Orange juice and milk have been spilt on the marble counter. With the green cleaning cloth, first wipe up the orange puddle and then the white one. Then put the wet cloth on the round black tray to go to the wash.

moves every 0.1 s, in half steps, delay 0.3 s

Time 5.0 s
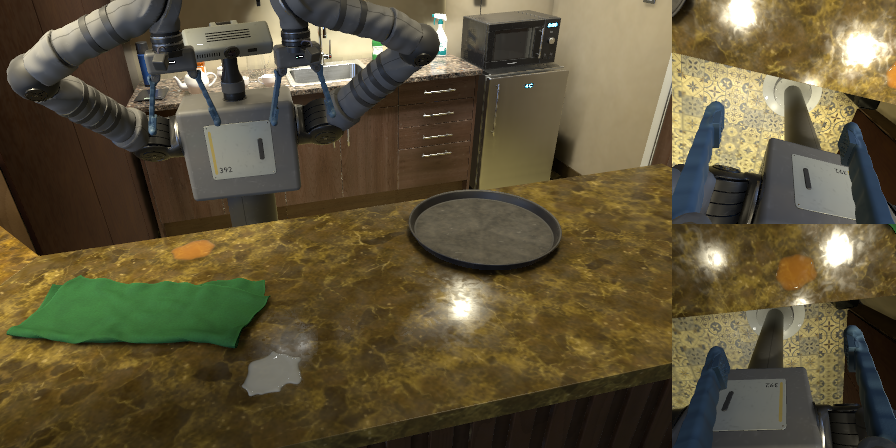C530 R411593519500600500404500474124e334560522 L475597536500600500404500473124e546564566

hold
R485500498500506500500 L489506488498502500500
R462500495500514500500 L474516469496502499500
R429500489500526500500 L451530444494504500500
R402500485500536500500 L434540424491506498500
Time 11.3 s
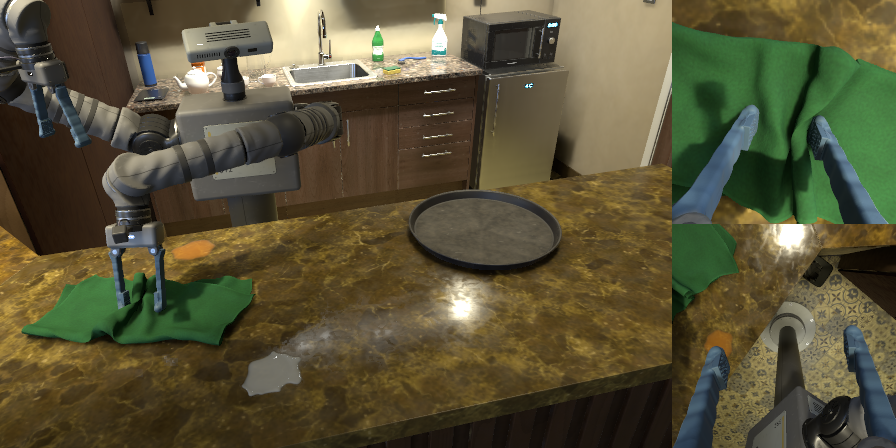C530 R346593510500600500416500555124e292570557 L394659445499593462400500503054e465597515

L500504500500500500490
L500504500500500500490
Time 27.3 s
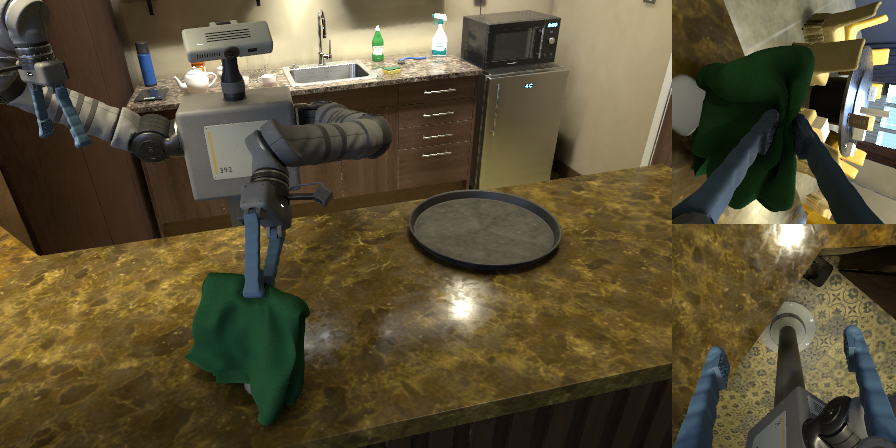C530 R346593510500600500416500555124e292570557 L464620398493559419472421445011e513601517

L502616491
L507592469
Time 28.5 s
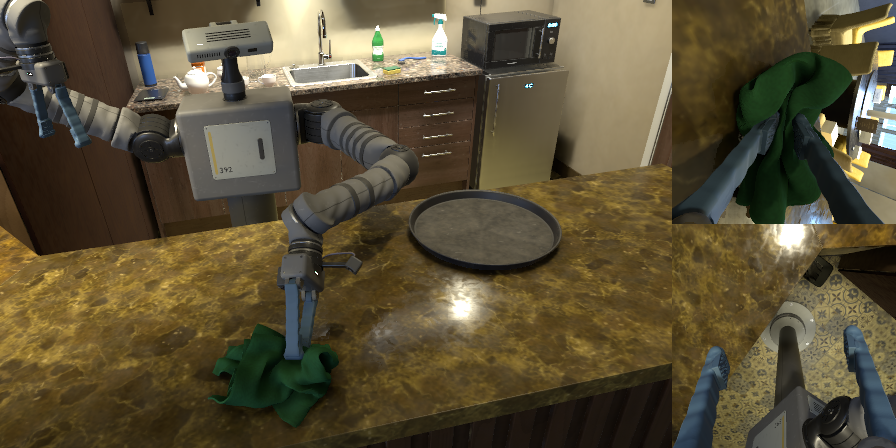C530 R346593510500600500416500555124e292570557 L474655404492558419472420446011e529623522

L404500464
L431500431
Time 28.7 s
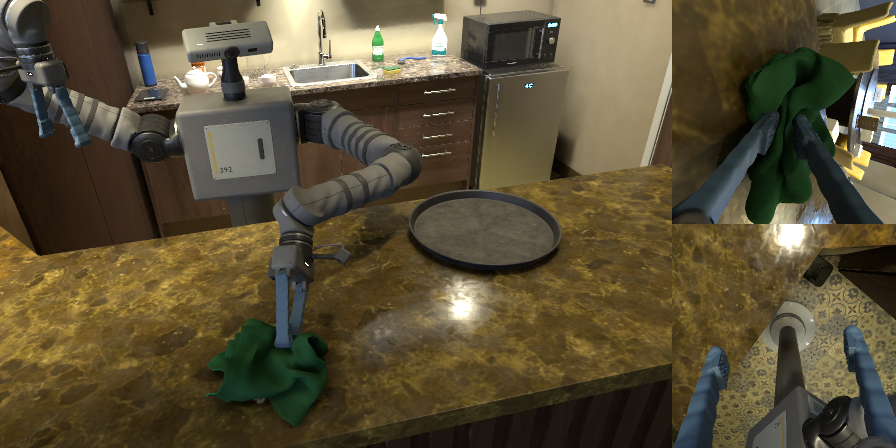C530 R346593510500600500416500555124e292570557 L468655410492558419472421446011e532623524

L461500409
L503500403
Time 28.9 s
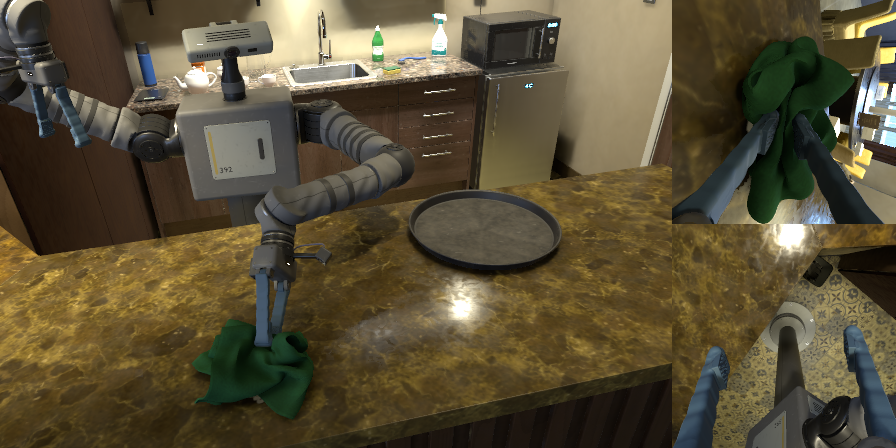C530 R346593510500600500416500555124e292570557 L459655410493559419472421445011e527622521

L539502408
L574502432
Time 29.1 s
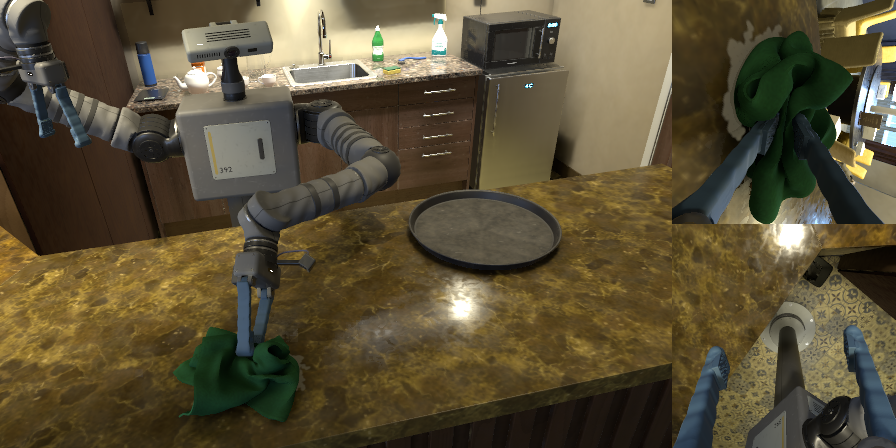C530 R346593510500600500416500555124e292570557 L453655403493559420472421445011e518621517

L596502462
L602500503
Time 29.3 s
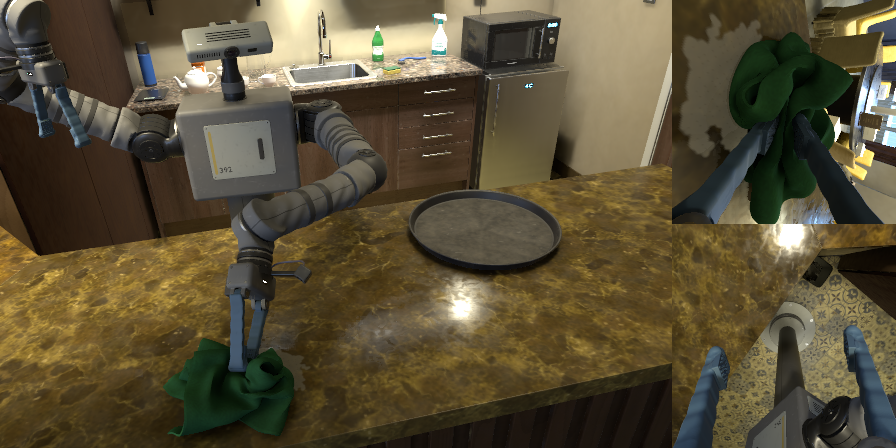C530 R346593510500600500416500555124e292570557 L454655395492559420472422445011e510622514

L593500541
L562500575
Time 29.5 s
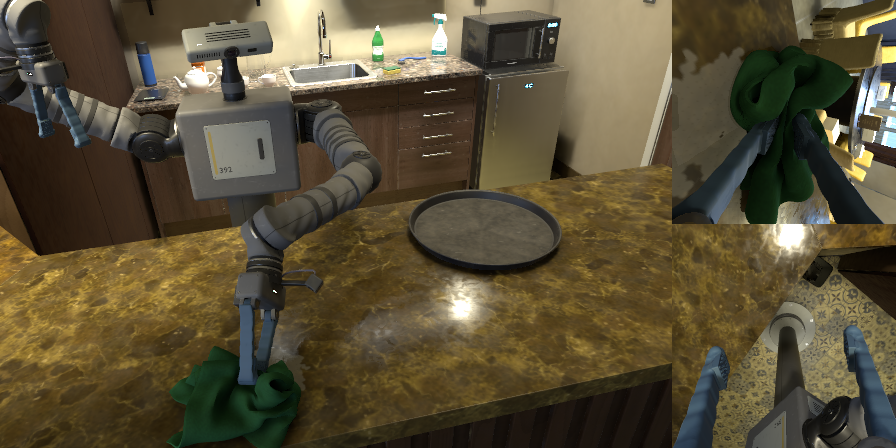C530 R346593510500600500416500555124e292570557 L460655389492559420472421445011e507622513

L529500594e596504546
L484500595e564502534
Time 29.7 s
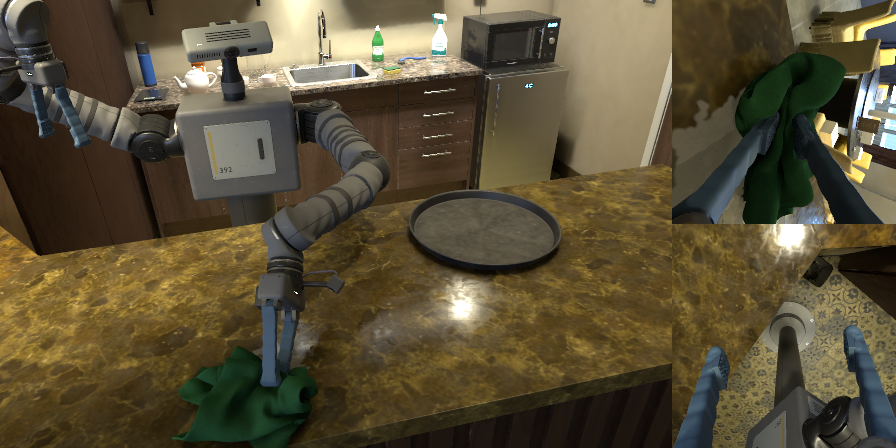C530 R346593510500600500416500555124e292570557 L469655390492558419472421445011e512623515

L446500581
L415500548
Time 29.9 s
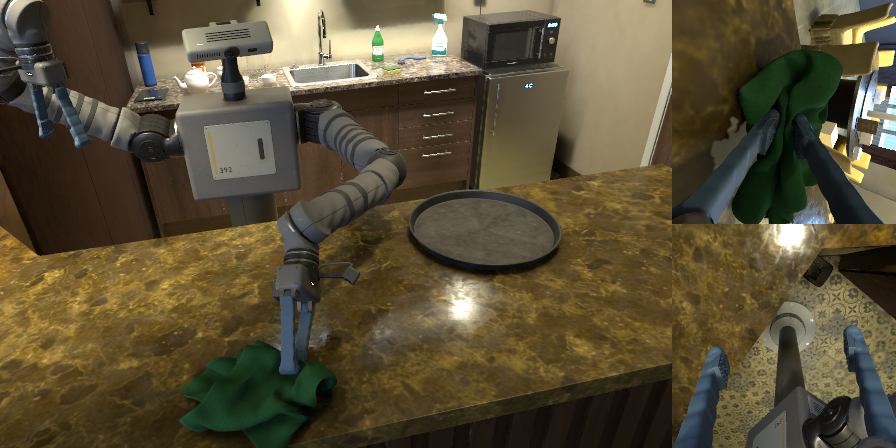C530 R346593510500600500416500555124e292570557 L474655397493558419472421446011e522623518

L402500510
L411498465502500500500
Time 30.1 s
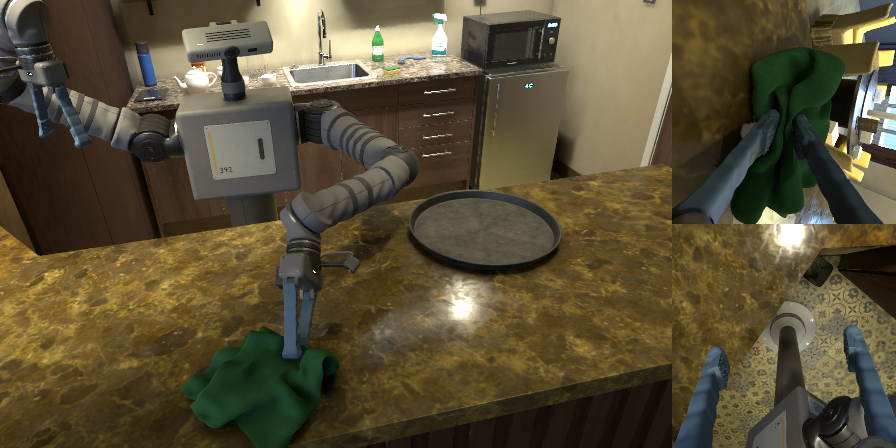C530 R346593510500600500416500555124e292570557 L473655405492558419472421446011e529624522

L437500431
L485500415
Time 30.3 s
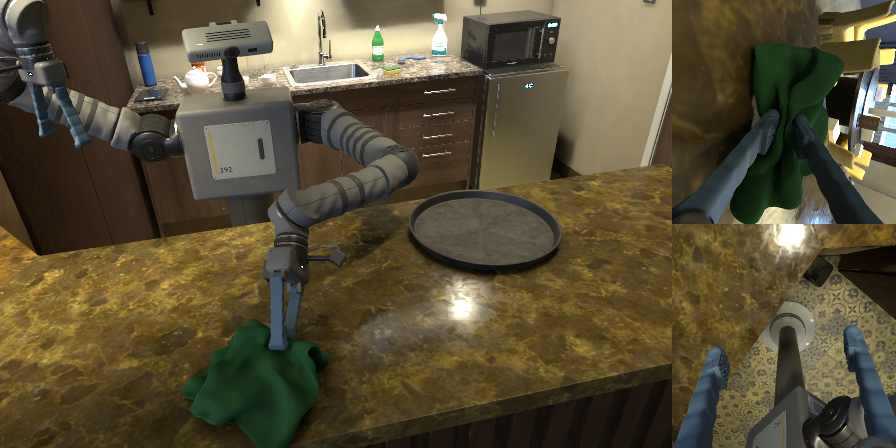C530 R346593510500600500416500555124e292570557 L466655409492558419472421445011e529623522

L529500419
L568500452
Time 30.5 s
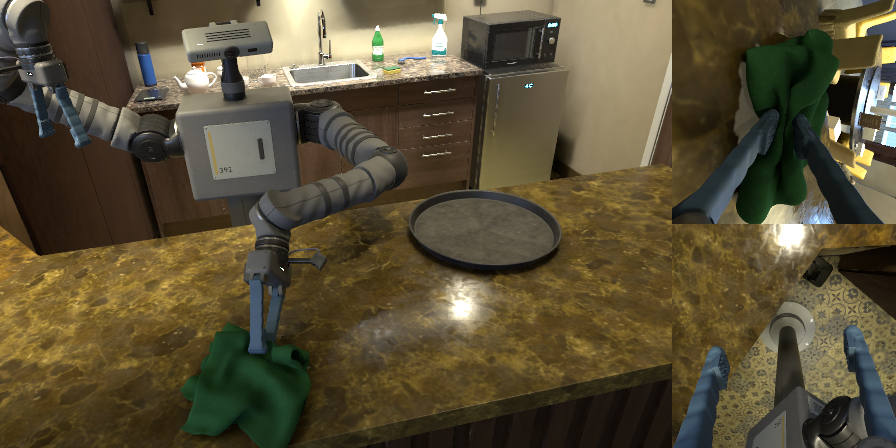C530 R346593510500600500416500555124e292570557 L458655405493559420472422445011e523622519

L586500491
L573500529
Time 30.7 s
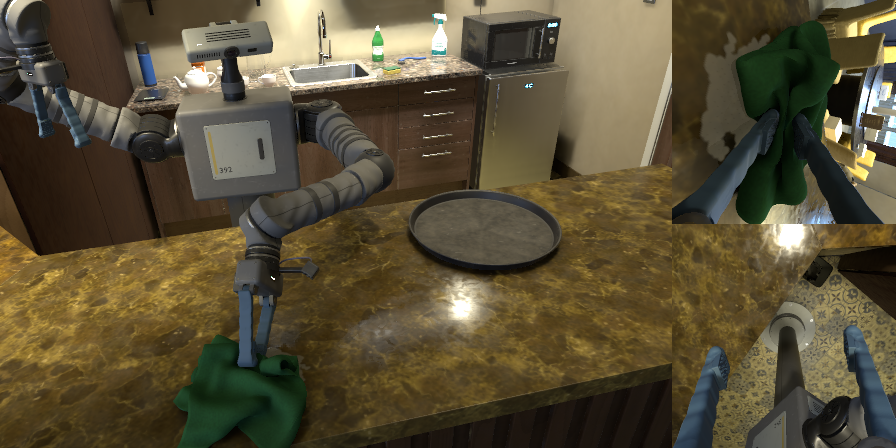C530 R346593510500600500416500555124e292570557 L457655398493560420472422444011e515622515

L547500550
L521500542
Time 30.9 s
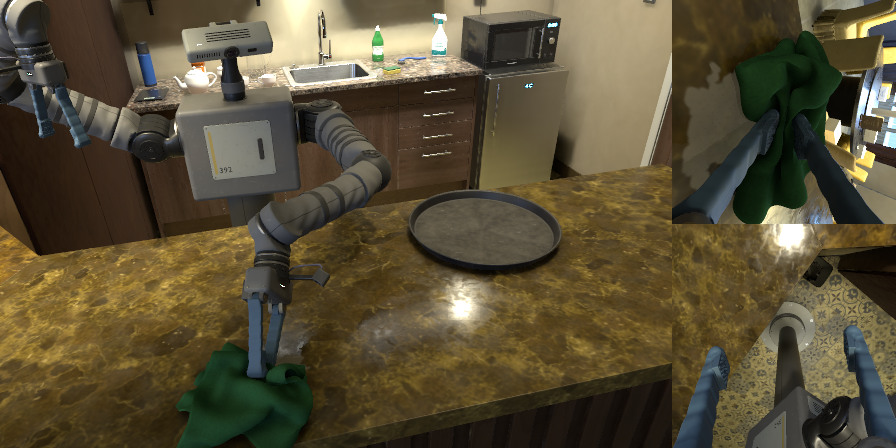C530 R346593510500600500416500555124e292570557 L463655394493559420472422445011e513623515

hold
hold
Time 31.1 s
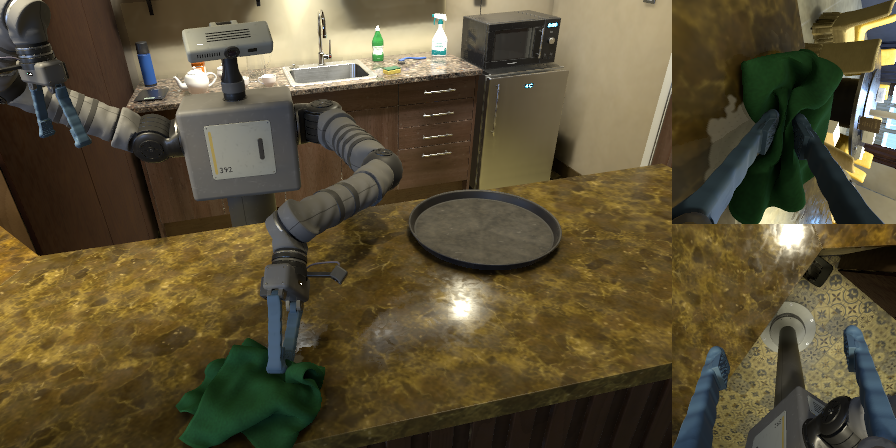C530 R346593510500600500416500555124e292570557 L469655397493559419472421445011e519623517

hold
hold
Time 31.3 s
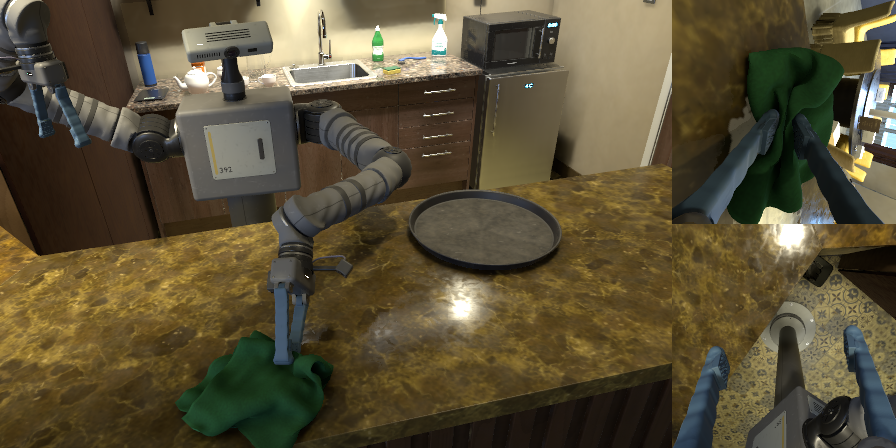C530 R346593510500600500416500555124e292570557 L471655400493559419472421445011e525623520

L506472507502498501500
L514442513509498502500
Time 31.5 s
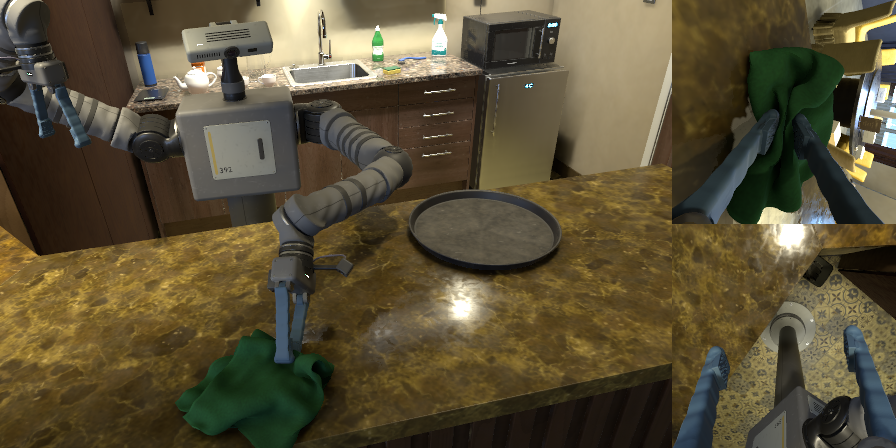C530 R346593510500600500416500555124e292570557 L471655401493559420472422445011e526623520

L522406521513498501500
L527388524518498500500
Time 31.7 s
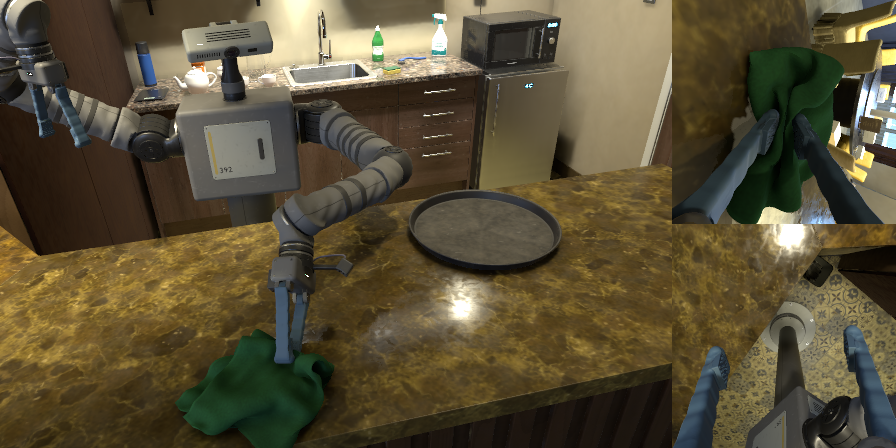C530 R346593510500600500416500555124e292570557 L471655401493559420472422445011e525623520

L530376528520496499500
L530372530521496501500
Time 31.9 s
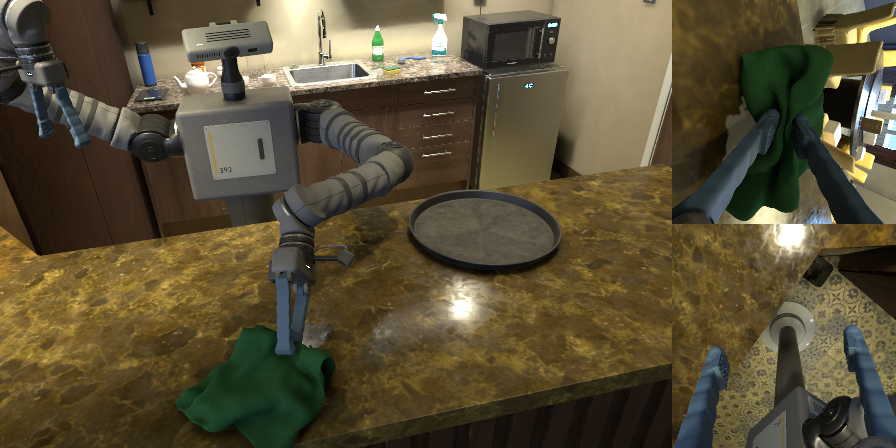C530 R346593510500600500416500555124e292570557 L472649402493561421472423443011e526620520

L533372535521496501500
L539376540523496501500
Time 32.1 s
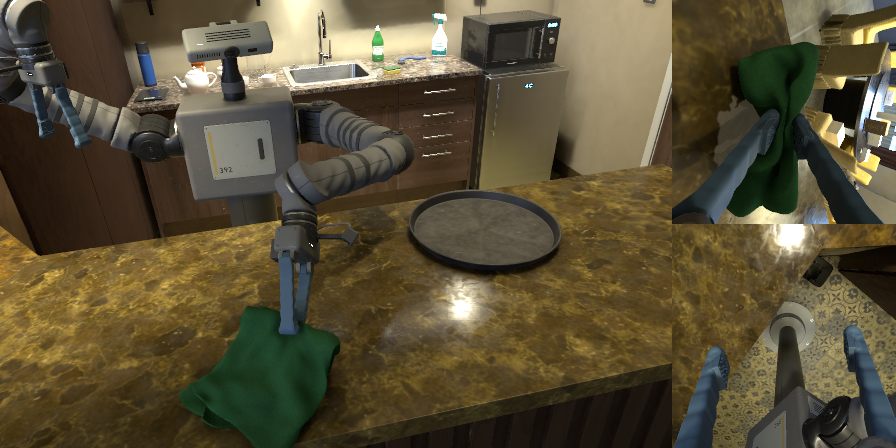C530 R346593510500600500416500555124e292570557 L475639404493565424472426439011e527614521

L549386550525496500500
L560398559525496500500e491424523
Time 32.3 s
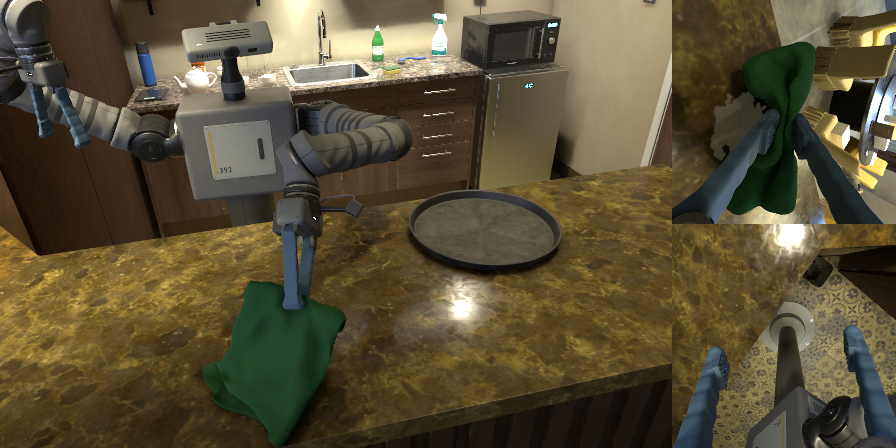C530 R346593510500600500416500555124e292570557 L478628407494569428473430434011e526605522

L576416572525496500500e510436531
L586436582525496500500
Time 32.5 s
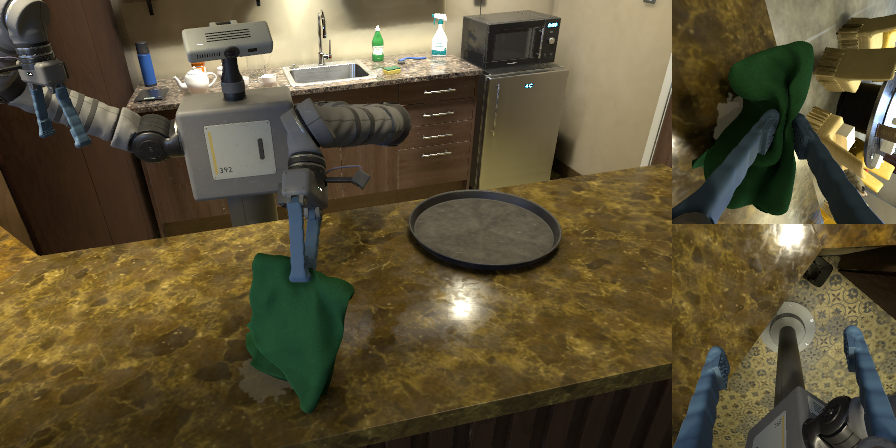C530 R346593510500600500416500555124e292570557 L481617410495574433474434430011e524597523

L592458588525496500500
L597478593524496498500
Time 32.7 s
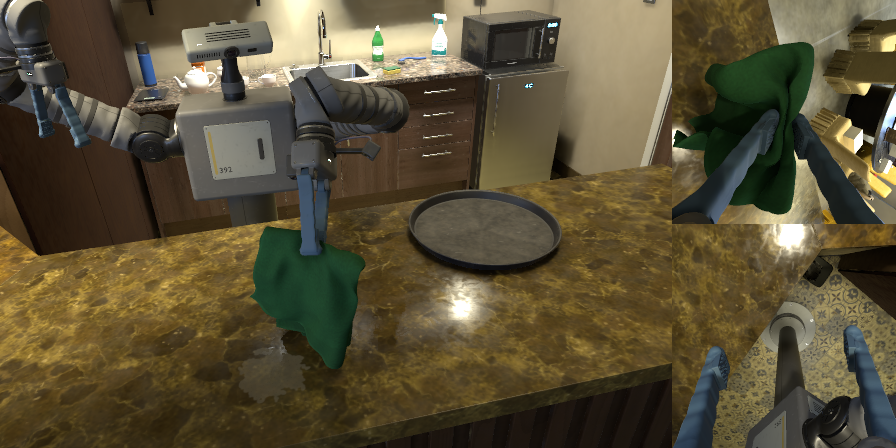C530 R346593510500600500416500555124e292570557 L487609416495578438474439425011e524590525

L602492594524496498500
L604502596524496498500
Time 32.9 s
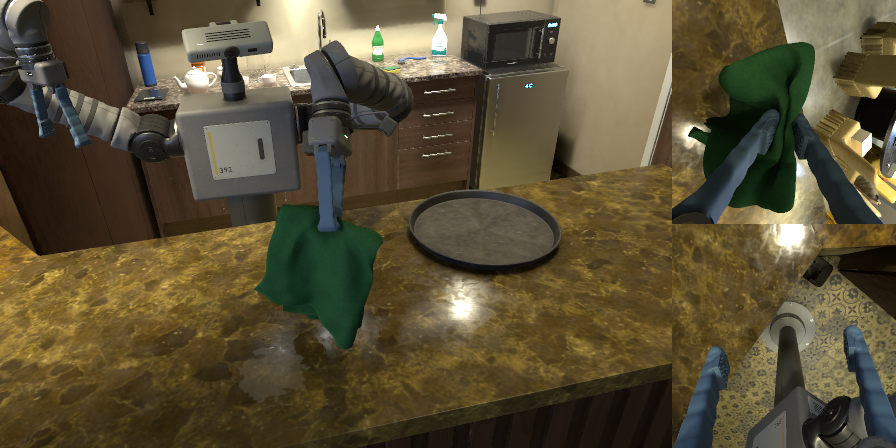C530 R346593510500600500416500555124e292570557 L494603423496582443475444421011e526586528

L602506596525496500500
L602506596523496501500
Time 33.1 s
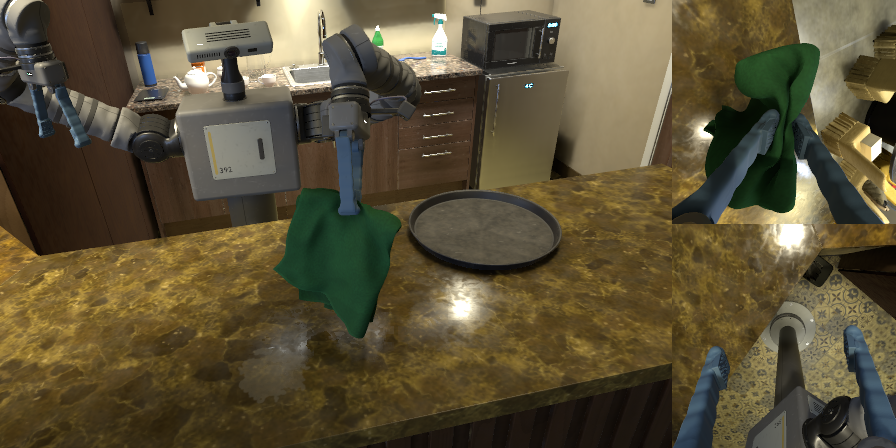C530 R346593510500600500416500555124e292570557 L503601431497586448476449417011e531583533

L602508596522496499500
L602508596522498499500
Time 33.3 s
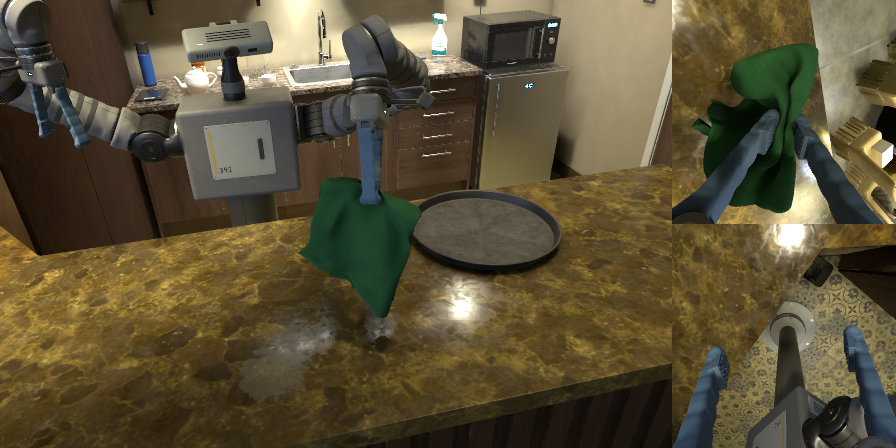C530 R346593510500600500416500555124e292570557 L512601439497589454476455414011e537581538

L602508594524498498500
L604506594524496498500
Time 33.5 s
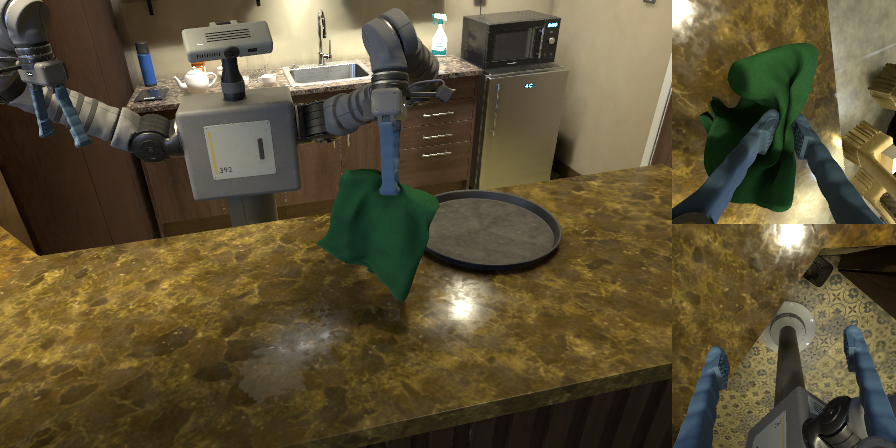C530 R346593510500600500416500555124e292570557 L520602448497591459477460411011e542581544

L604506596524496498500
L602506596522496499500
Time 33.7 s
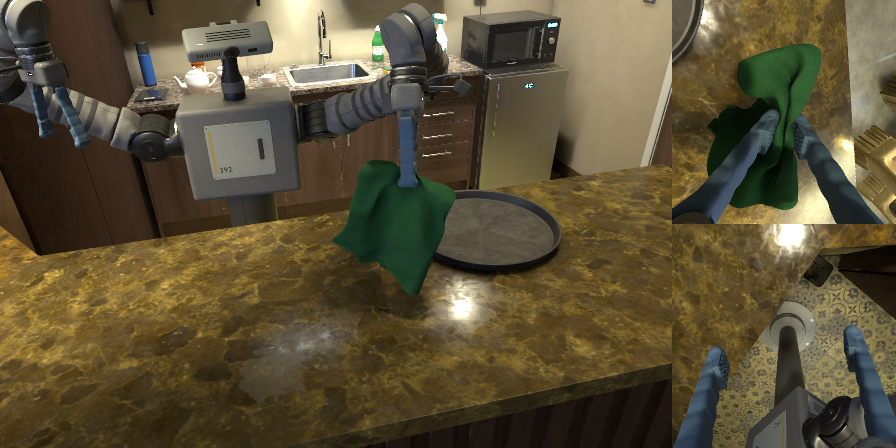C530 R346593510500600500416500555124e292570557 L529602456498593464477465409011e547580550

L602506596522496499500
L602506594522496499500
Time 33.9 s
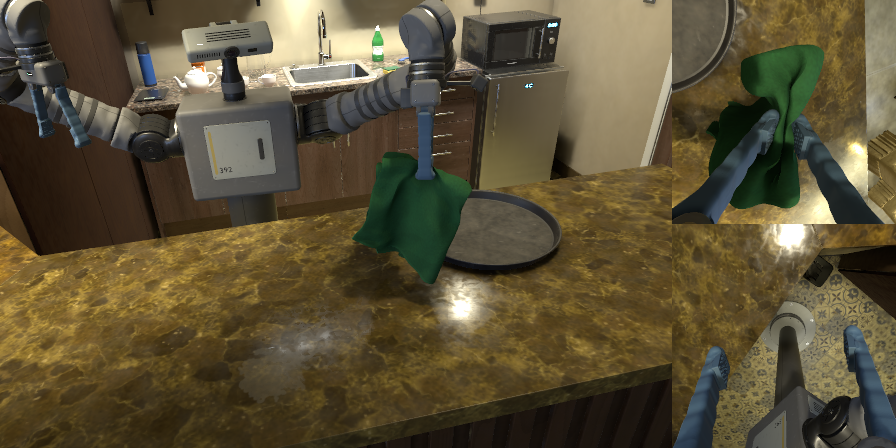C530 R346593510500600500416500555124e292570557 L538603464498596471478471407011e551579555

L602506596524496498500
L602506596524496498500
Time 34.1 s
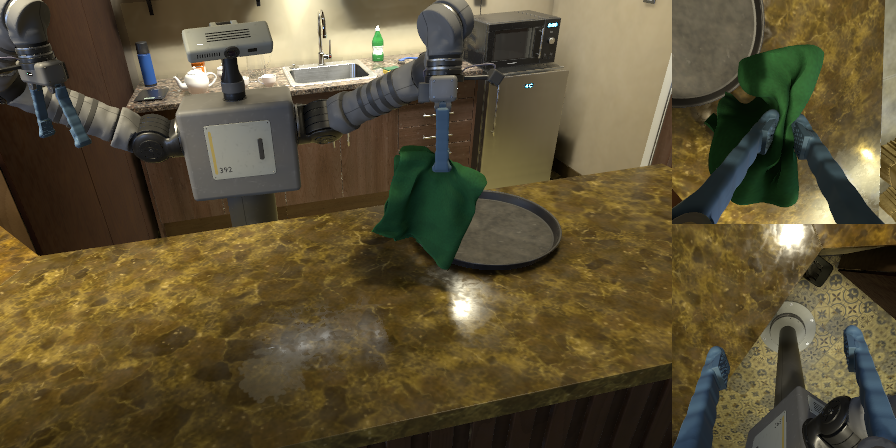C530 R346593510500600500416500555124e292570557 L547603473498597476479476405011e554579560

L602504596522496499500
L599504593522498499500
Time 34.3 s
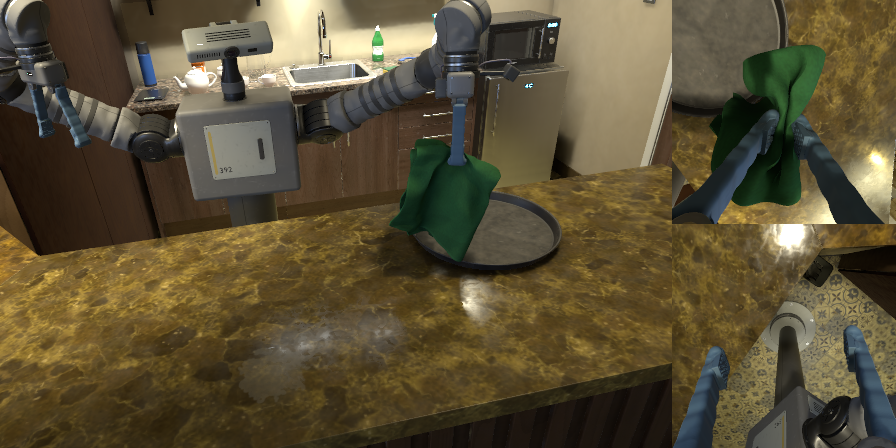C530 R346593510500600500416500555124e292570557 L556603481499598482480482404011e556578566

L586504580518498498500
L567504562516498498500
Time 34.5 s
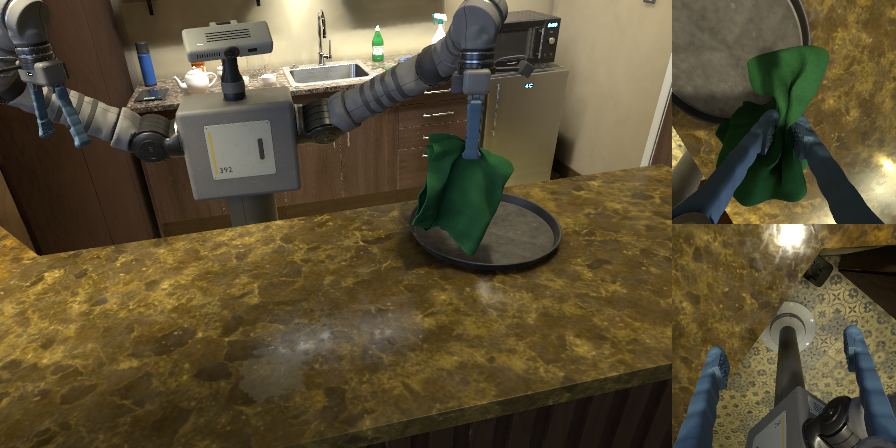C530 R346593510500600500416500555124e292570557 L565604489499599488481488403011e558577570

L542502537
L521500517
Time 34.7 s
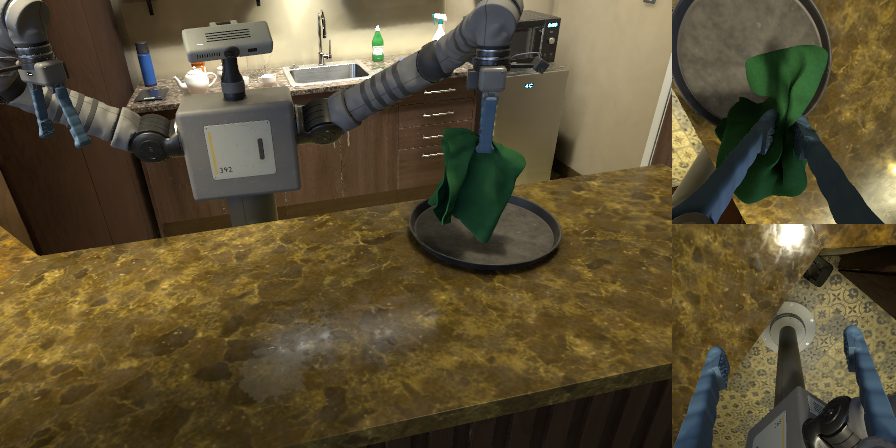C530 R346593510500600500416500555124e292570557 L573604497498600494481494402011e559576574

hold
L500500502503500497500
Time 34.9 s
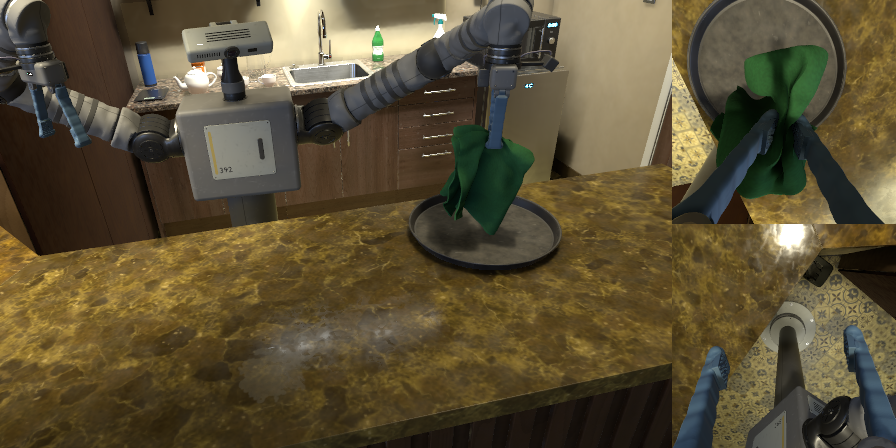C530 R346593510500600500416500555124e292570557 L579605503499600498482498402011e559575577

hold
hold
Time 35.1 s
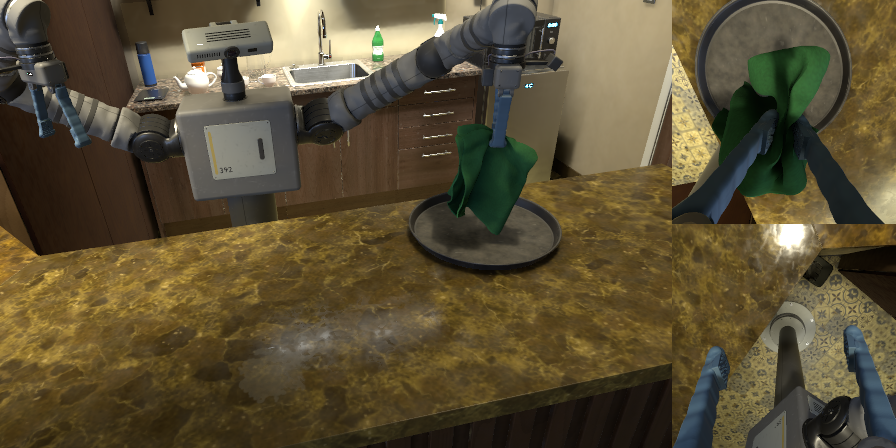C530 R346593510500600500416500555124e292570557 L580604504499600499482499402011e559574577

hold
hold
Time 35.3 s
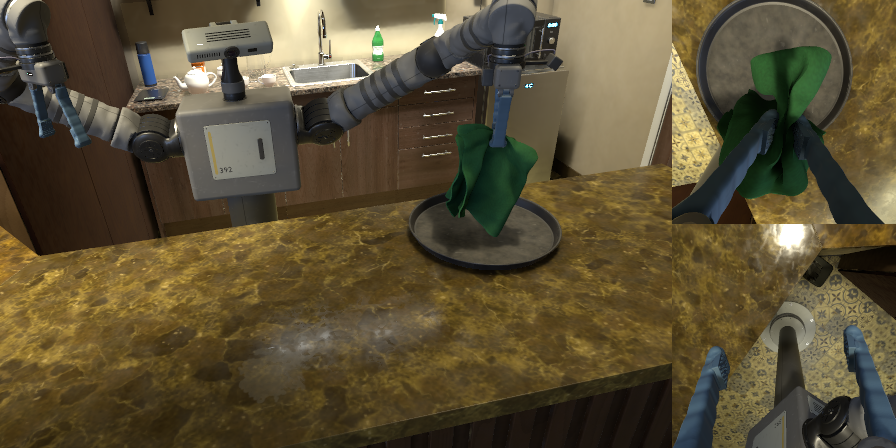C530 R346593510500600500416500555124e292570557 L580605504500600499482499402011e559574577

hold
hold
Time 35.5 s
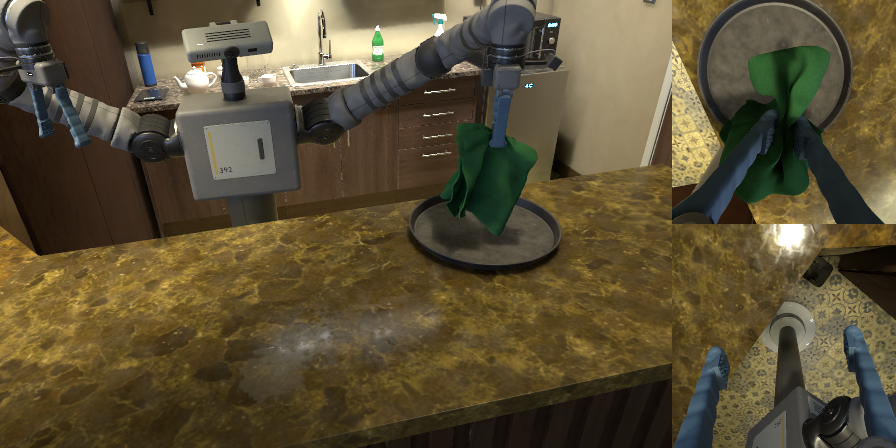C530 R346593510500600500416500555124e292570557 L580605504500600500482500402011e558574577

hold
hold
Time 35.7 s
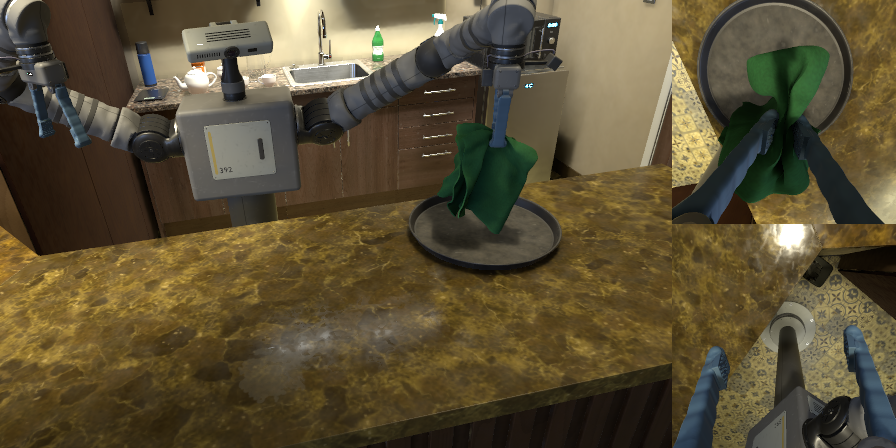C530 R346593510500600500416500555124e292570557 L580605504500600500482500402011e558574577

hold
hold
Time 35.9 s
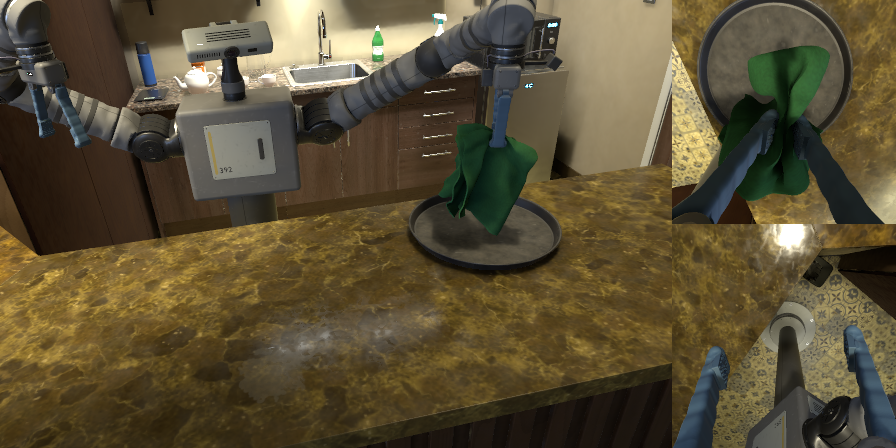C530 R346593510500600500416500555124e292570557 L580605504500600500482500402011e558574577

hold
hold
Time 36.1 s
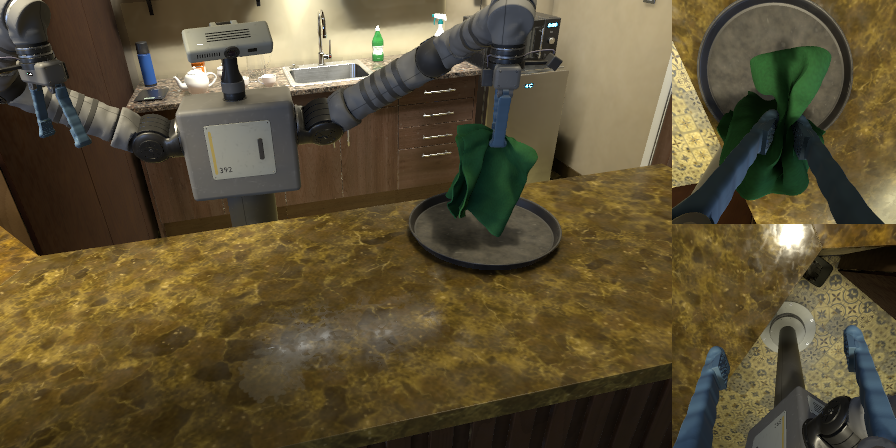C530 R346593510500600500416500555124e292570557 L580605504500600500482500402011e558574577

hold
hold
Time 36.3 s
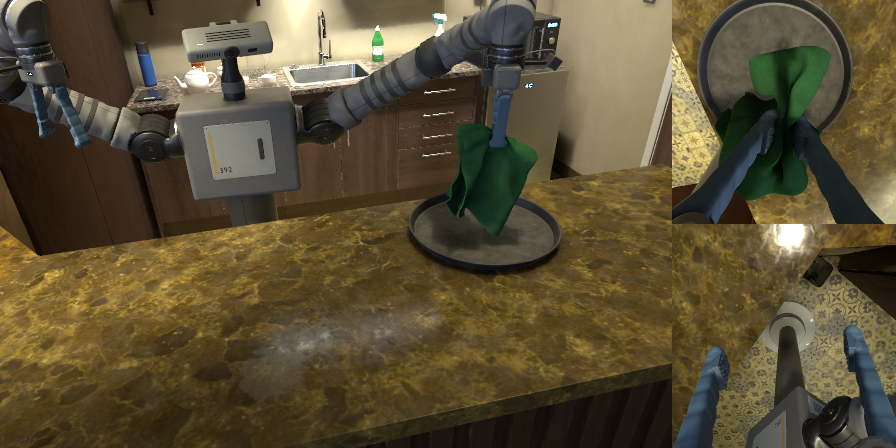C530 R346593510500600500416500555124e292570557 L580605504500600500482500402011e558574577

hold
hold
